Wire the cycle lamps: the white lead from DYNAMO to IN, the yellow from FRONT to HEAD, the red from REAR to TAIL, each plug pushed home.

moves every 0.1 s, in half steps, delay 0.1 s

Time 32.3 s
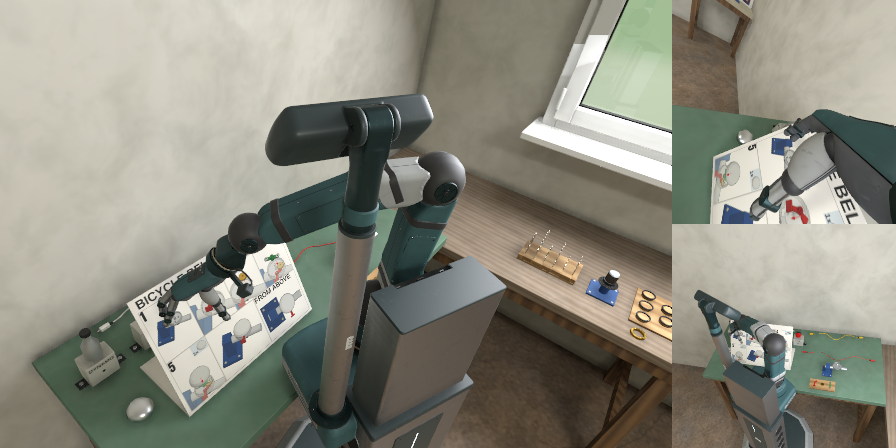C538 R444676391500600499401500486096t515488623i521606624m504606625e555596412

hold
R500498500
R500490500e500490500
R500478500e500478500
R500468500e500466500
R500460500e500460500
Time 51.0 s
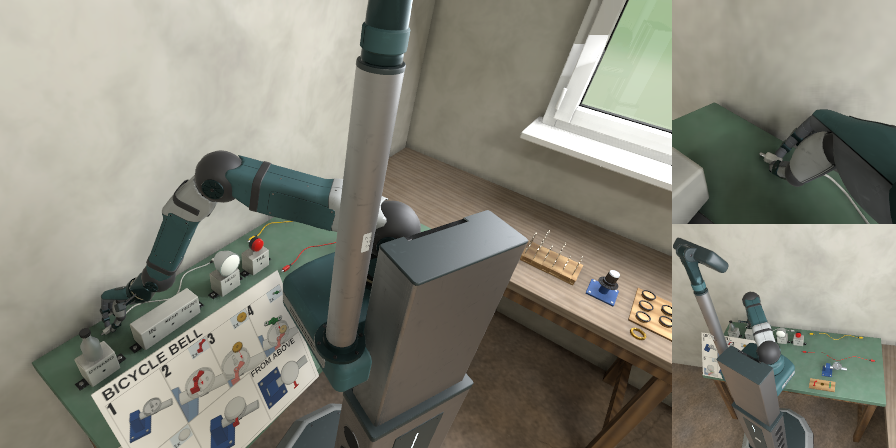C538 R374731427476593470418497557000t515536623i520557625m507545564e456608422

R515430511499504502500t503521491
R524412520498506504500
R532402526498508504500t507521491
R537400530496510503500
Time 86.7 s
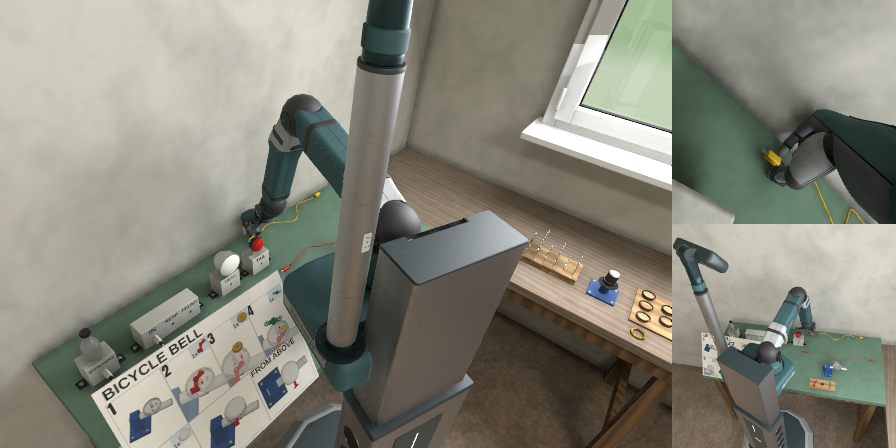C538 R451733526507599511429497570011t515529625i515565625m506544574e491600475

R501500498496504503500t501511497i502490497
R502498501495512506500m500500497
R504498502491518509500m500500497
R504500502490522513500m500500497
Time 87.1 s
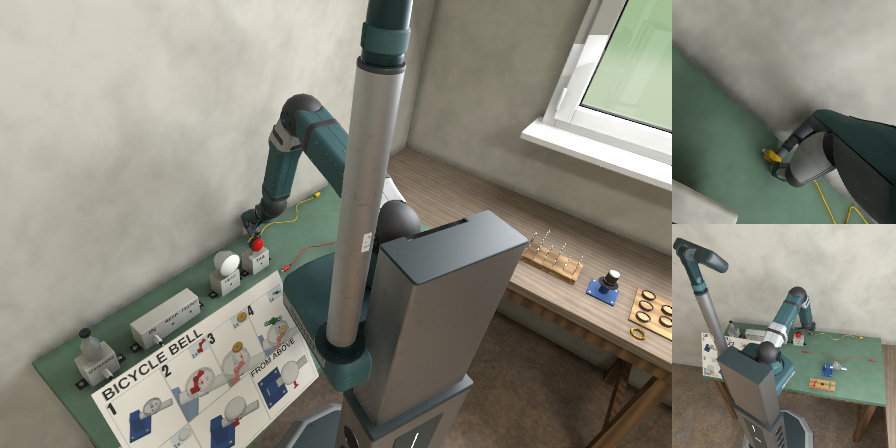C538 R451733526506599509431497572001t516535623i516559624m506544571e491600475

R504500502488526516500t500507498m500500497
R504500500488528516500m500500497
R506500501490528517500m500500497
R506500501489528519500
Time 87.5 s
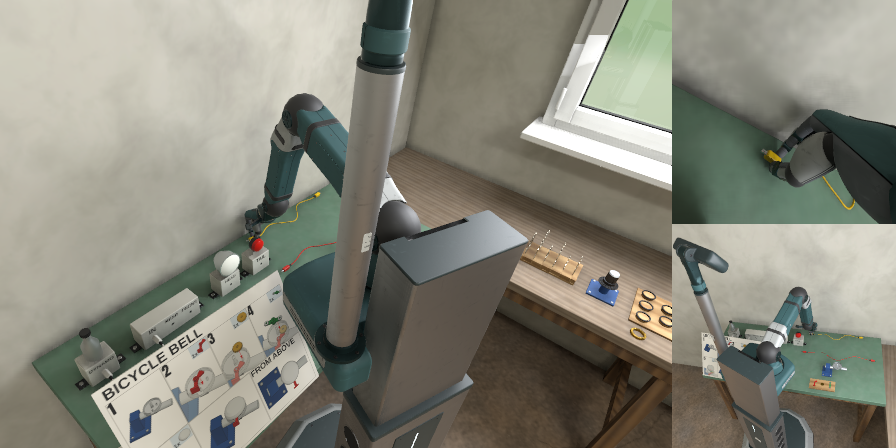C538 R452733526495600500448497585001t516536623i516559624m506544567e492600476

R505500498491528520500t501506498m500500497
R505502498492528521500t501505499i500495499
R505502498492528521500m500501497
R505502498492526521500
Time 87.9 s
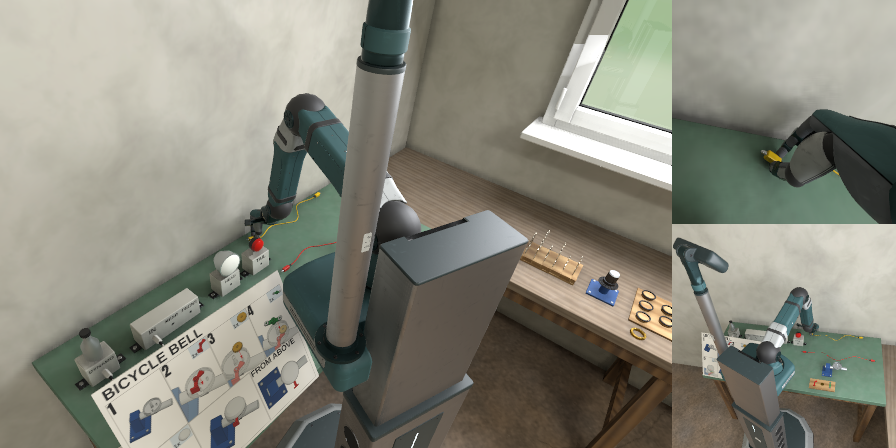C538 R452733525481598496465497593001t516536623i516559624m506544564e493600477

R505504498495524520500t501504499i501496499
R505504498497518516500t500502499i500497499m500500501
R504504500496514514500t500501500i500499500m500499503
R503504499498510510500t501500500m500499504
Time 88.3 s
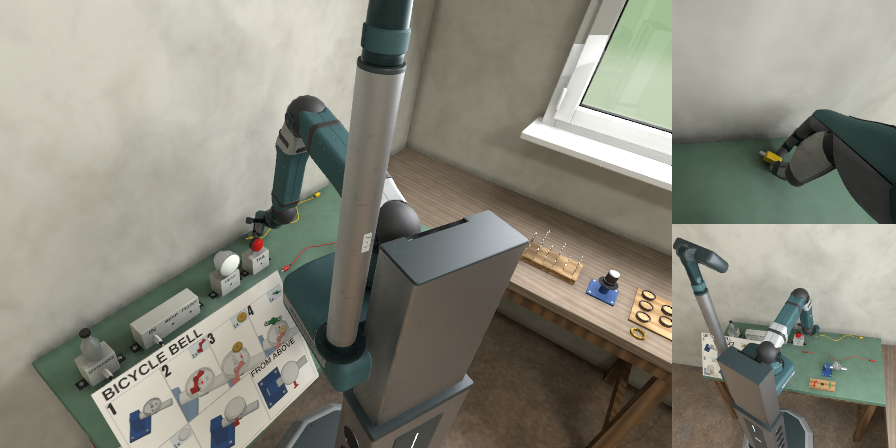C538 R453733525466594497482497598002t516536623i516559625m506545563e493602478

R503502499499506506500i500501500m500499504
Rt500499501m500500504
R500502500m500500504
R500502500500500500500m500500504
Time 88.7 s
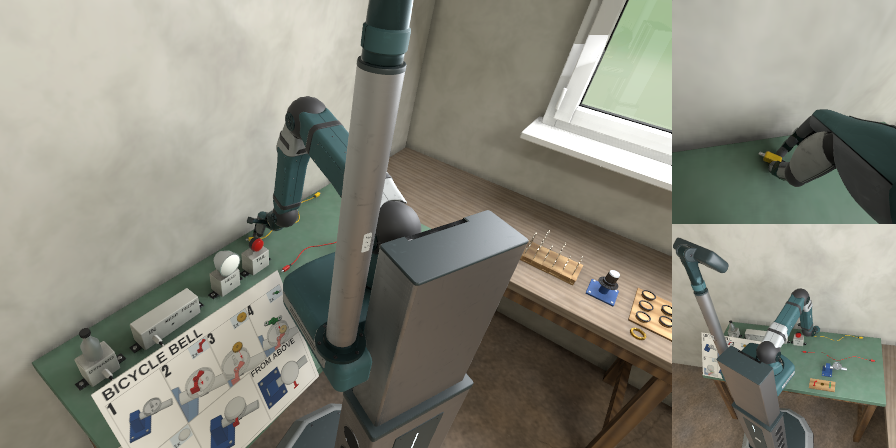C538 R453733525462593498487497599002t516536624i516561625m506544568e493602478

hold
Rt499500500i500496500m500500502
R499502502t500507498i501489497m500500501
Rt501516494i503481493m500500498
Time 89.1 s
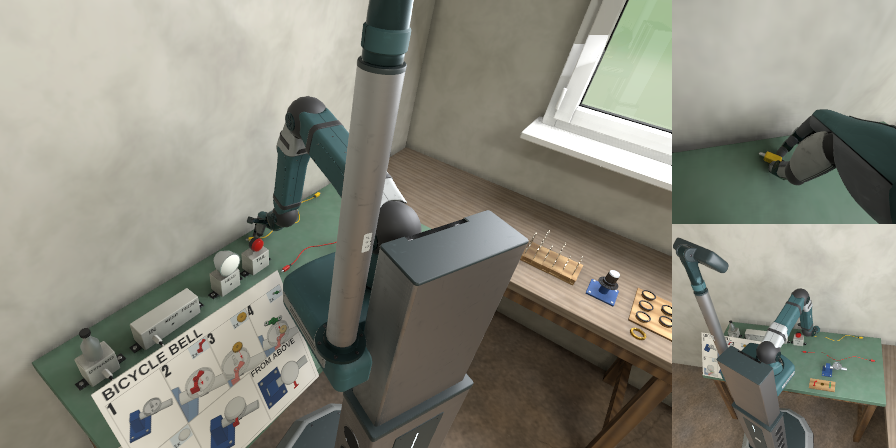C538 R453733525462593498487497599002t516536624i516561625m506544571e493602478

Rt502522491i504477490m500500497
Ri504479491
Rt502522490i503478490m500500497
R500498500t502522491m500500497
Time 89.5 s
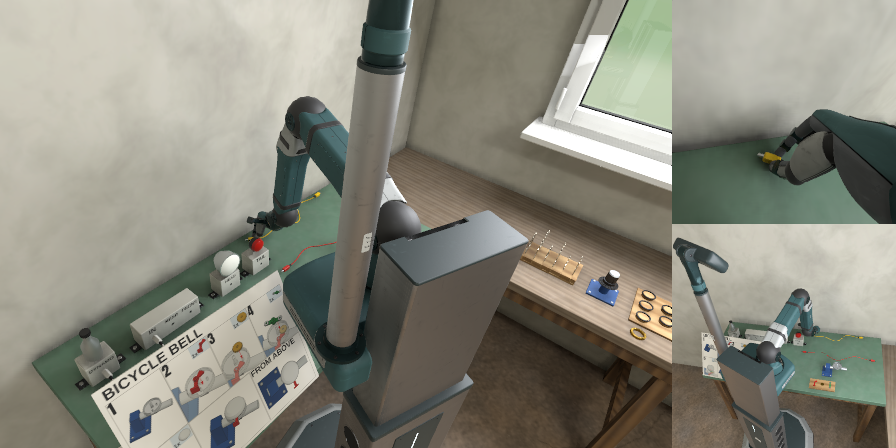C538 R453733525462593497487497599000t516537624i518558625m506544569e493602478

R500490500m500500497
R504474500500502500500m500500497
R518452500498504499500
R535434501496508500500
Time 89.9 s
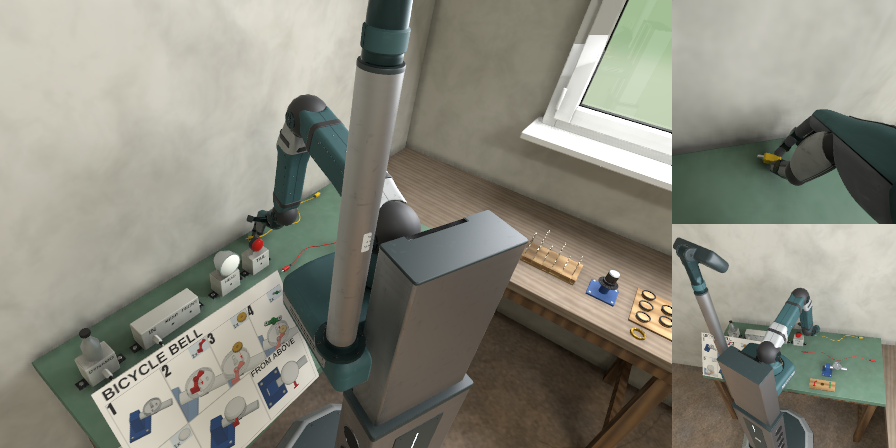C538 R453731525462593497487497599000t515537624i519558625m506544565e494600477

R555424499492514498500t504522491m500501498
R572422496487518499500
R580424484484522501500
R578428470481526502500
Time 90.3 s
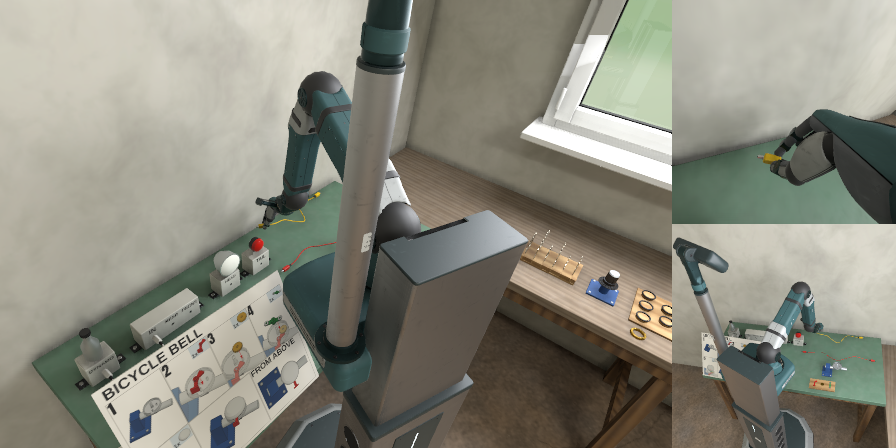C538 R466714524462592496498504600000t515537624i519558625m506545563e504580473

R563440446478528505500t505522491
R544452421474528508500
R525468404473528511500
R509482396473528511500
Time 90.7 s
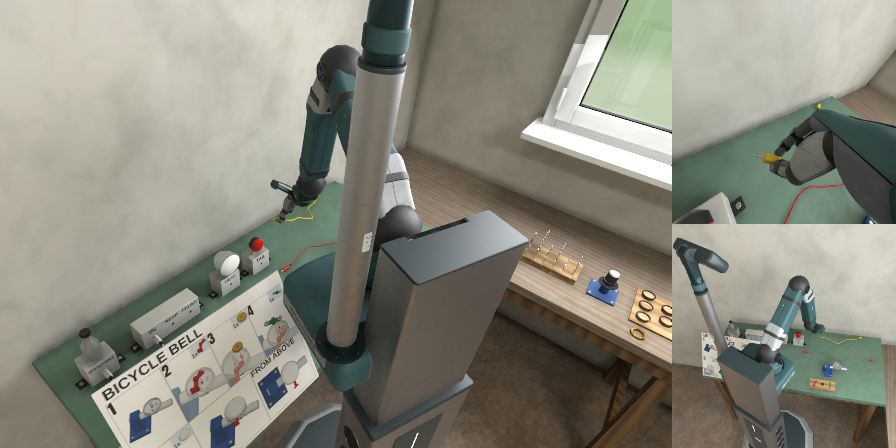C538 R477703514457590490515518597000t515537624i519558625m506545563e510568466

R494502394473526511500t506522491
R485518396473526511500
R475536398473526511500
R466548402473526510500
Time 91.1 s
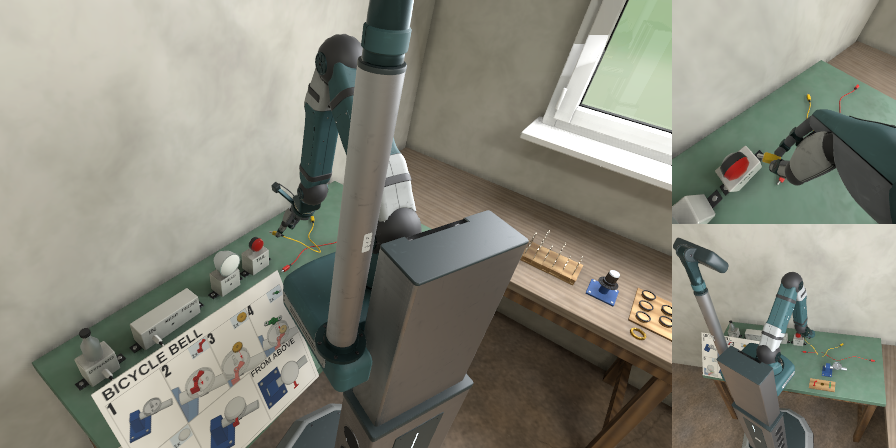C538 R476703489445582483533540585000t517537624i519558625m506545563e505564458

R456556409472524507500
R446558417473522505500
R435560426476520504500
R431558435479520503500
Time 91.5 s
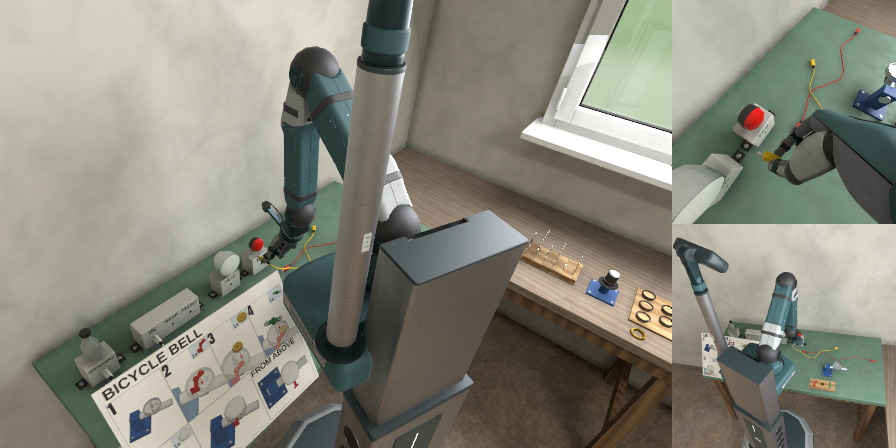C538 R468713473438575478543555571000t518537624i519558625m506545563e494570457

R438552449484518501500
R452546460487514500500
R470534475491508500500
R484524486496504500500
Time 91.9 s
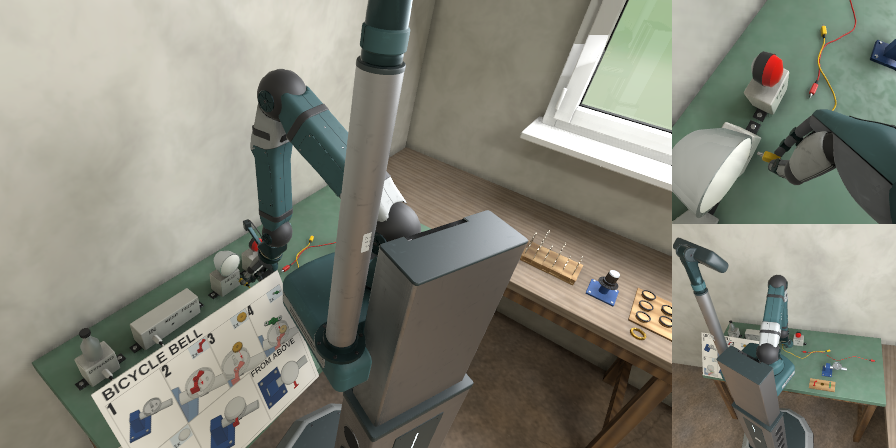C538 R455724462434572477550564558000t518537624i519558625m506545563e480581452

R494514495
R498506499
hold
hold
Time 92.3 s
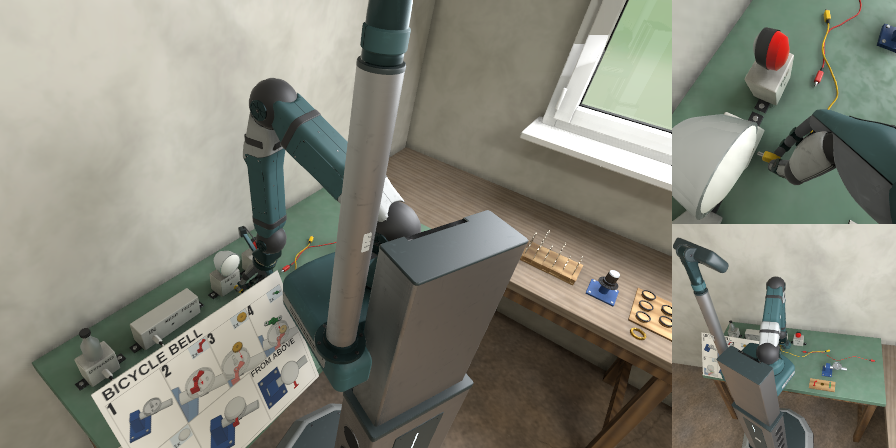C538 R453728460434571477551565556000t518537624i519558625m506545563e477584452

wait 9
Rt505522491
hold
hold
hold
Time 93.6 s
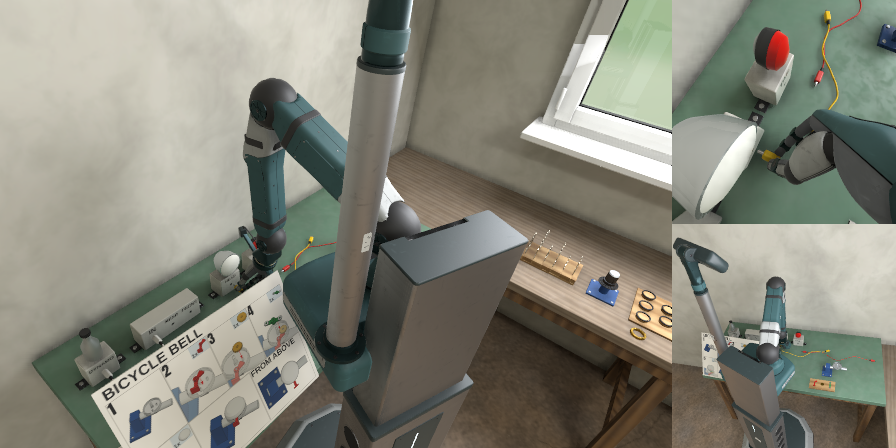C538 R453728460434571477551565556000t520537624i519558625m506545563e477584452

hold
hold
hold
Rt500521491
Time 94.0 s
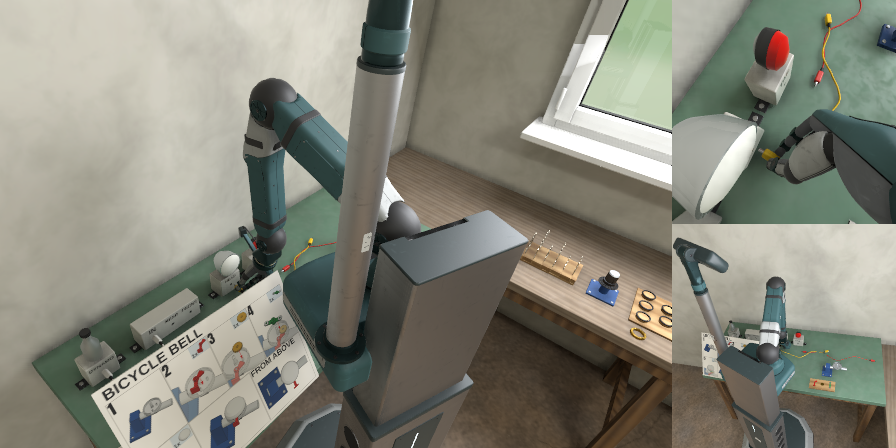C538 R453728460434571477551565556000t521537624i519558625m506545563e477584452

hold
hold
hold
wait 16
Rt499521491i501477489
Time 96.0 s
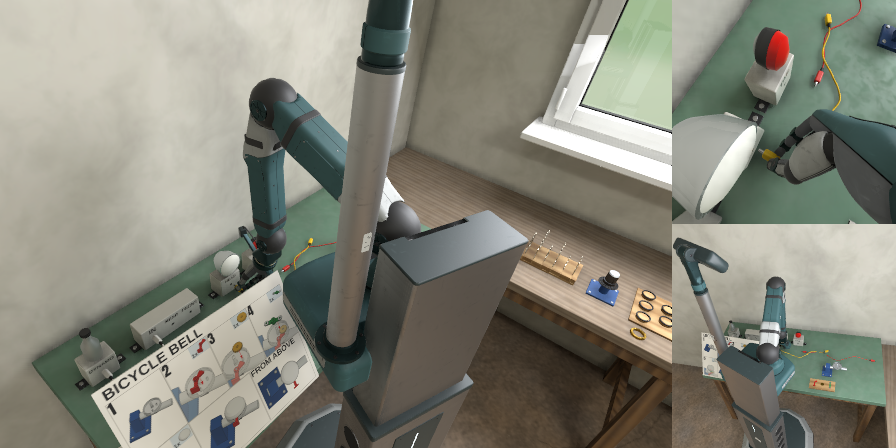C538 R453728460434571477551565556000t520537624i519558625m506545563e477584452

hold
hold
hold
hold
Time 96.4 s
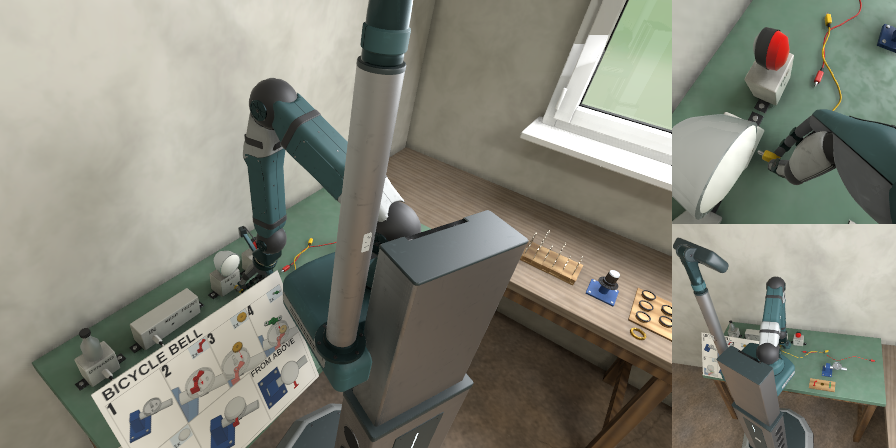C538 R453728460434571477551565556000t518537624i519558625m506545563e477584452

hold
hold
hold
hold
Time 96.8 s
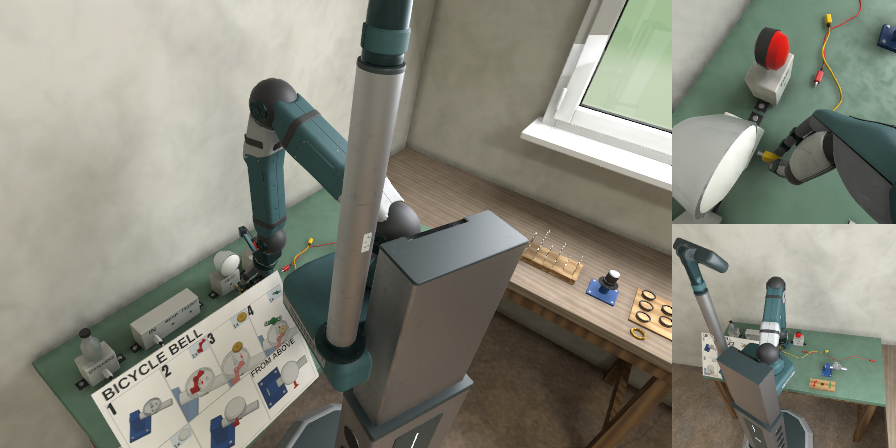C538 R453728460434571477551565556000t518537624i519558625m506545563e477584452

hold
Rt503521491i501477489
hold
hold
hold
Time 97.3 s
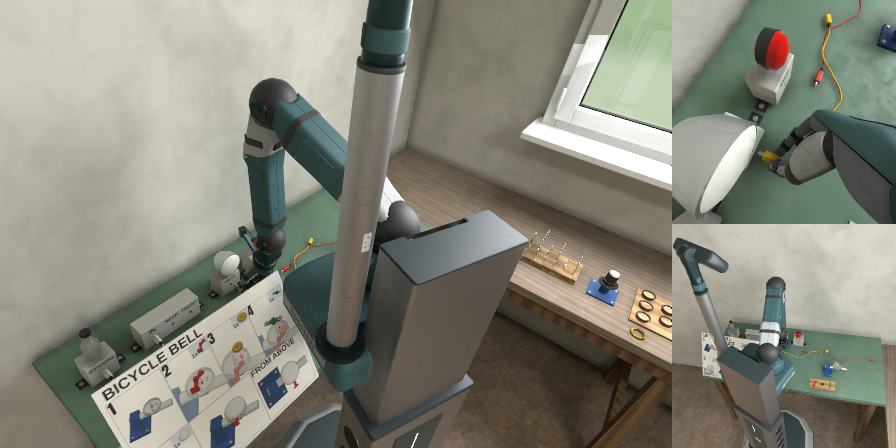C538 R453728460434571477551565556000t518537624i518558625m506545563e477584452

hold
hold
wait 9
R497500501500498500500
R492502503
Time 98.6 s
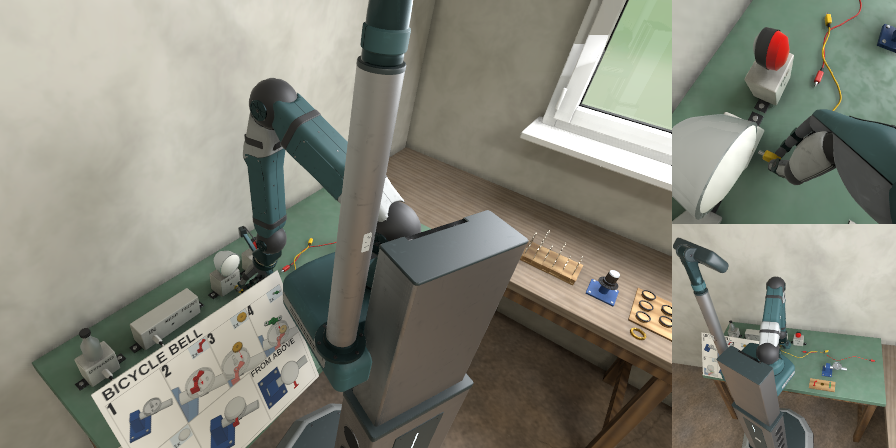C538 R453728460434571477551565556000t518537624i518558625m506545563e477584452

R491502505
R490500507
R489498508
R489498508498500499500
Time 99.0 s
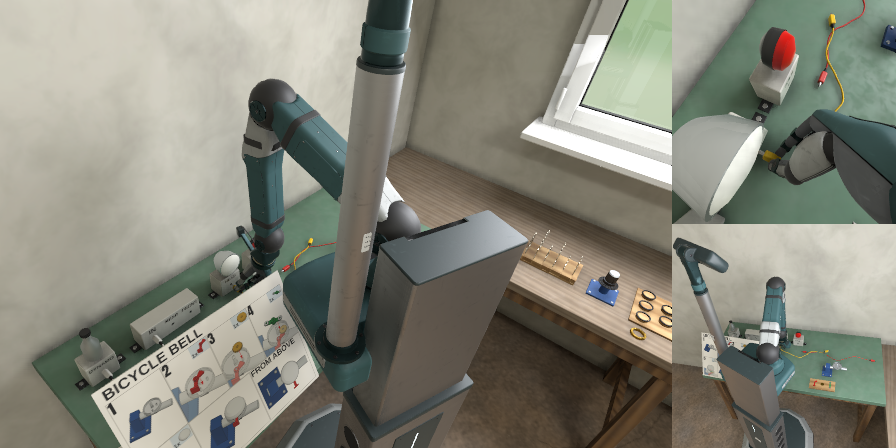C538 R451728461434571477551565556000t518537624i518558625m506545563e477584452

R490500507498502499500
R489500508498502499500
hold
hold
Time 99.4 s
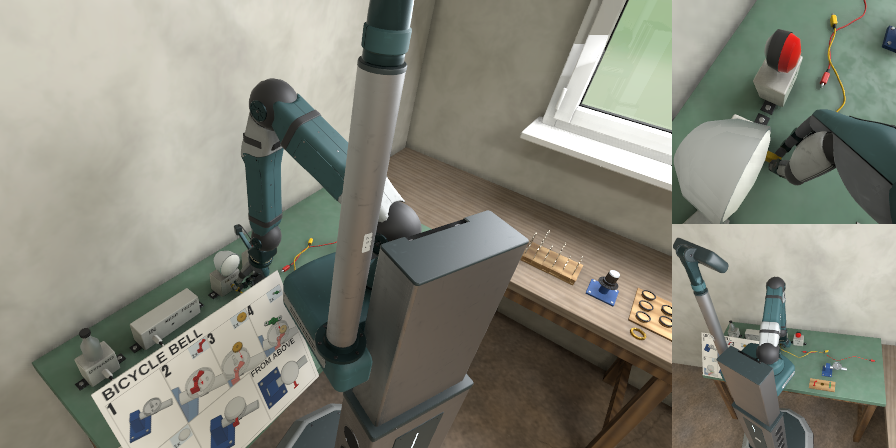C538 R450728462435572476552565555000t517537624i517558625m506545563e477584452

hold
Rt504527488i504472485
Rt505528487i505470484
Rt504529487
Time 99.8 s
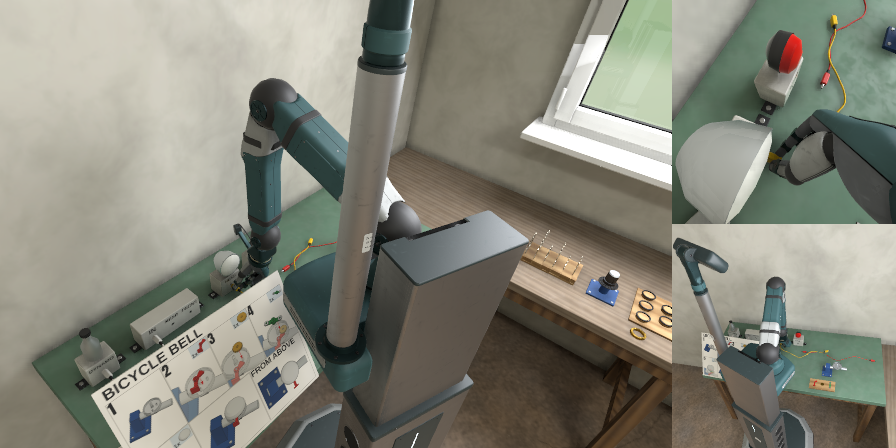C538 R450728462435572476552565555000t517537624i517558625m506545563e477584452

R494500504t505529486
R489500504
R486500507
R482498509
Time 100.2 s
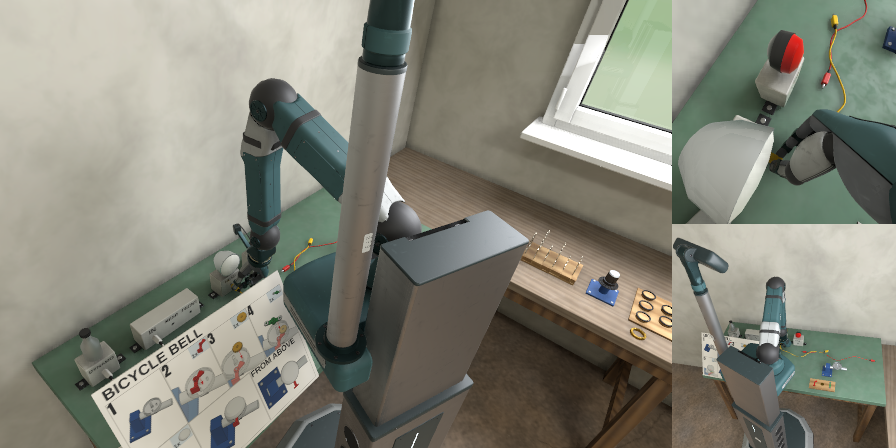C538 R450728462435572476552565555000t516538623i516558625m506545563e477584452

R482498511
R482498509
hold
R494500504
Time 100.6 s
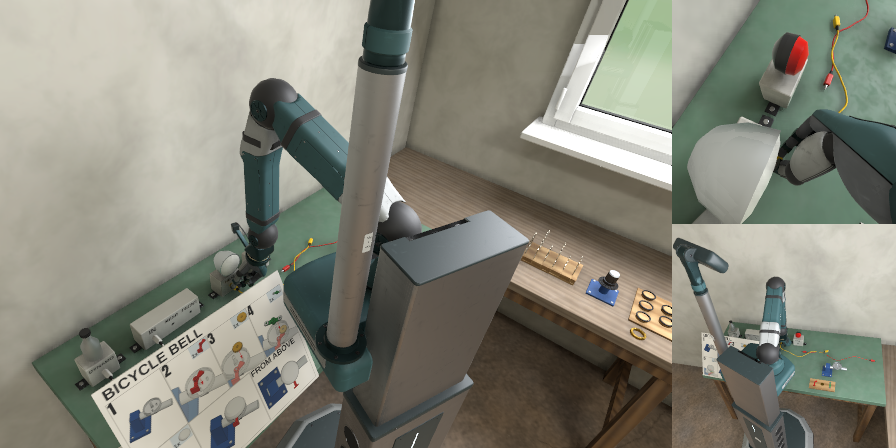C538 R449728463435572476553565555000t516538623i516558625m506545563e477584451

R500502500
R503502499
R505502498
R505502498500502500500
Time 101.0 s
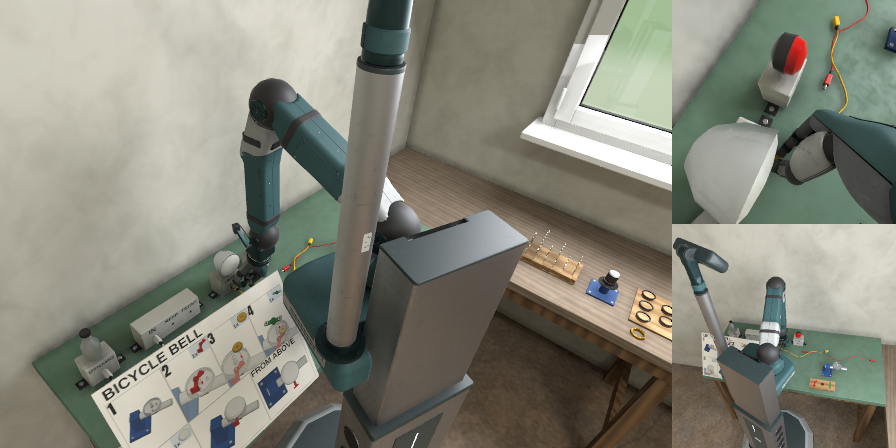C538 R449728463435572477552565555000t517537624i516558625m506545563e477584452

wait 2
Rt503523490i505477489
Rt501508497i501492497
Rt500499500i500501500
Rt500497500i500503500
Rt500496500i500505500
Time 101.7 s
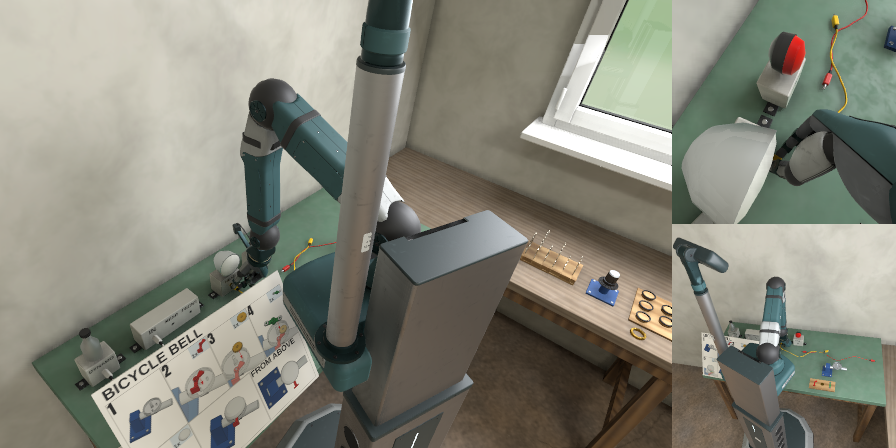C538 R449728463434572477552565555002t517535624i516559625m506545563e477584452

Rt499492500i500508500m500499505
Rt498493500i499506500m500499504
Rt498496500m500499508
hold
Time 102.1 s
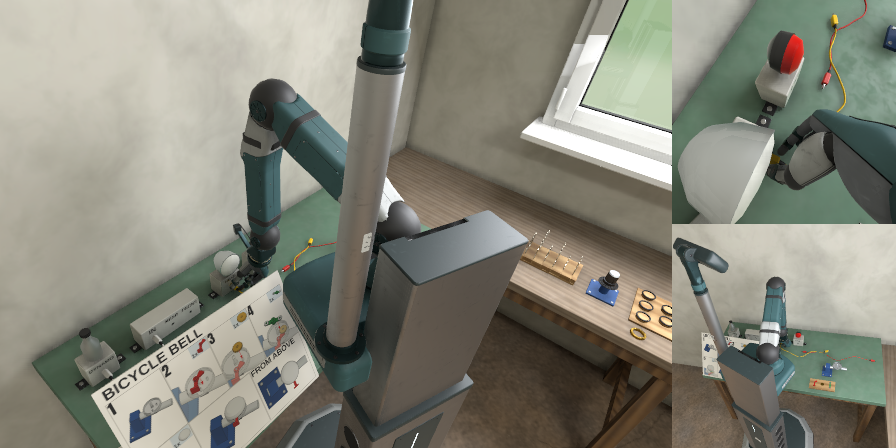C538 R450728463434572477553565554012t516528624i516566625m506544566e477584452

Ri500499501
R502498501m500501503
R507492503i500499500m500500502
R518486508502498501500m500500502
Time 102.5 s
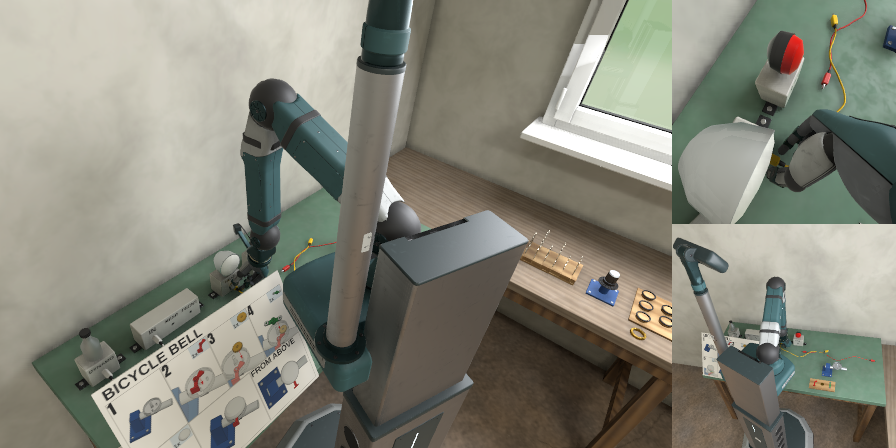C538 R450728463434572477553565554012t515528624i515566626m506544572e478584452

R529482518506490501500m500500502
R538482527513480500500
R542486533516472499500
R543488536519468498500
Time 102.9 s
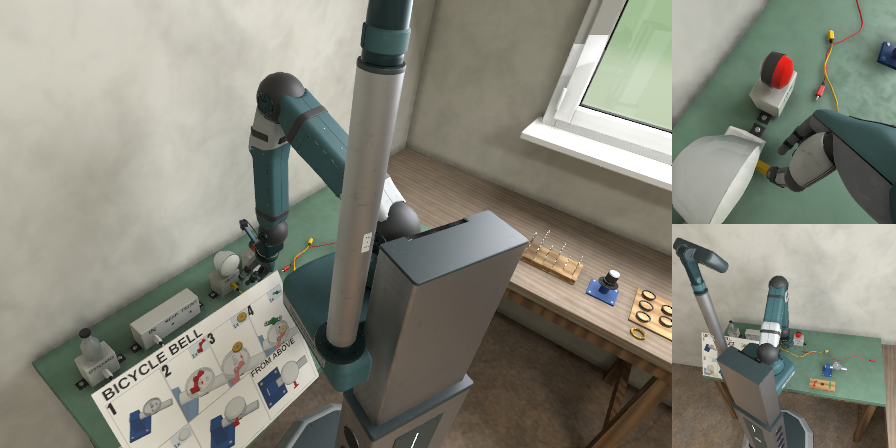C538 R457724467437573475547562563012t515528624i515566625m507543574e483581456

R540490537521466497500
R539490534521466497500
R537492535520468494500
R535492534521468492500
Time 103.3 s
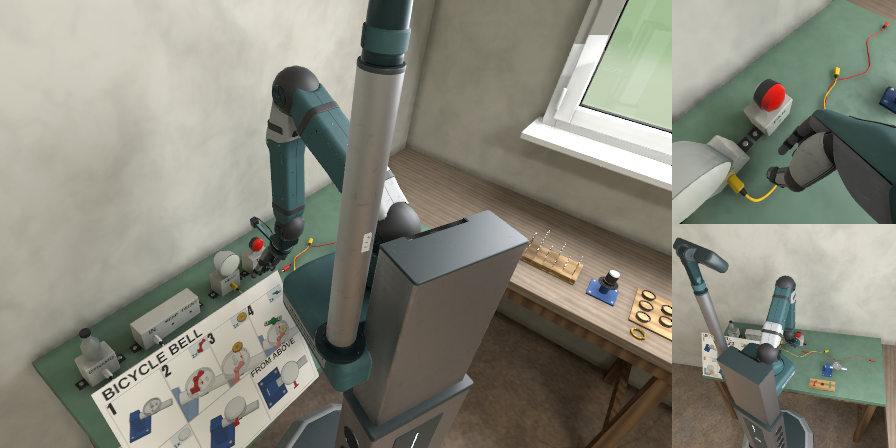C538 R464722473444578472532551580012t515528624i515566625m507544574e488580461

R533494533521468492500
R533494533522468490500
R530494534520470490500
R527494532520470490500
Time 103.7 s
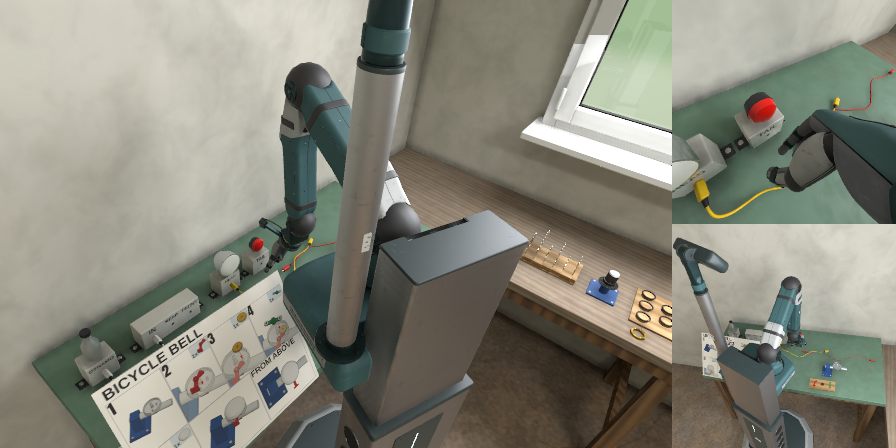C538 R472721481457586474512534593012t515528624i515566625m507544574e496579466

R524494533521470488500
R524494533521470488500
R523496535522470486500
R522496533520470485500
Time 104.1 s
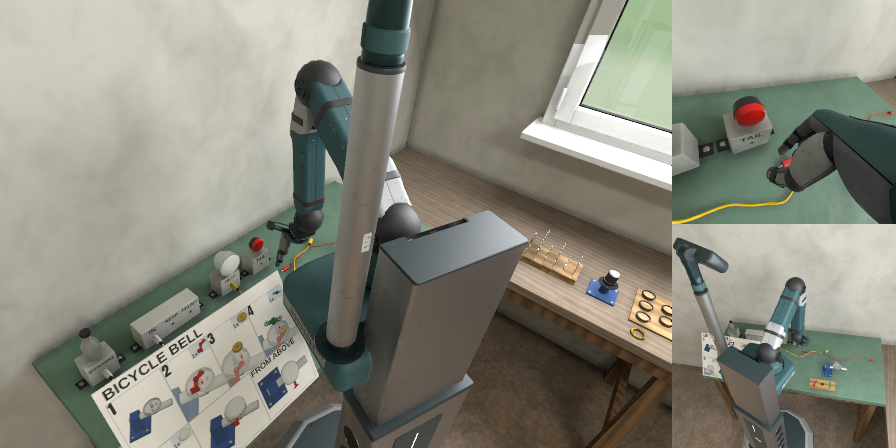C538 R477720487469592478496521598012t515528624i515566625m507544574e499579469

R521496532520470485500
R520496533521470483500
R520498533521470483500
R520498533519472482500
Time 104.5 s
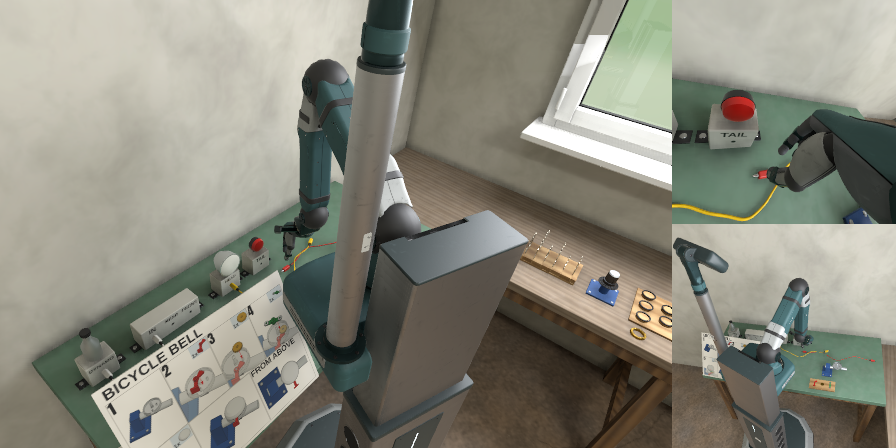C538 R482720494483598487476508597012t515528624i515566625m507544574e503579471

R521500532519472482500
R518500533520472481500
R518500533520472481500
R519502531520472481500
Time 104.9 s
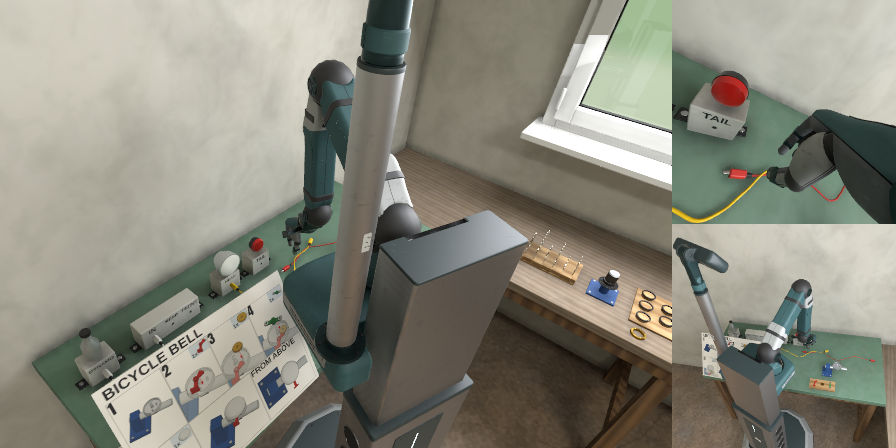C538 R486720502498600500456499590012t515528624i515566625m507544574e506579473

R519502531520474481500
R518504533520474481500
R518504533521474479500
R519506531521474479500
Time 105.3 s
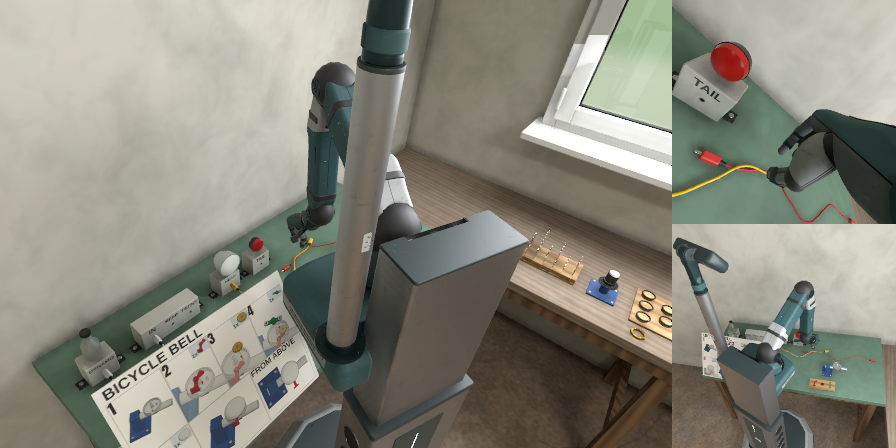C538 R490720509511598515439494579012t515528624i515566625m507544574e508581475

R519506531521476479500
R519506531519476478500
R516506527516480479500
R514506522515484483500
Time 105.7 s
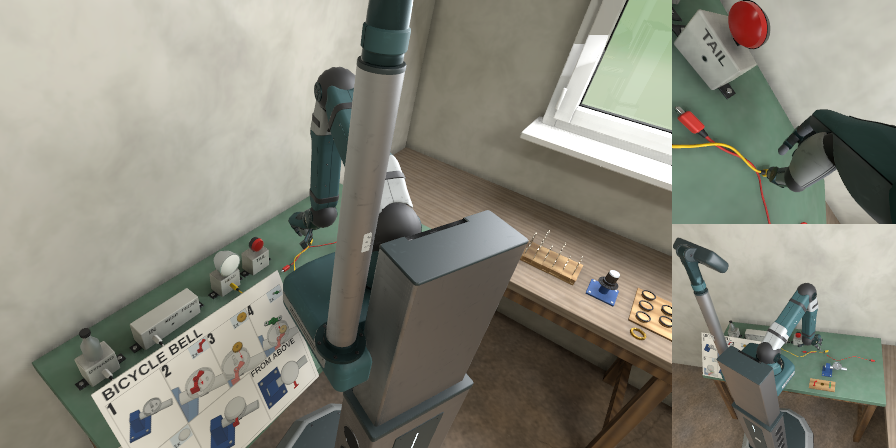C538 R495721516522592533425495566012t515528624i515566625m507544574e509585478

R510504516510488489500
R507502510506492492500
hold
R501500503
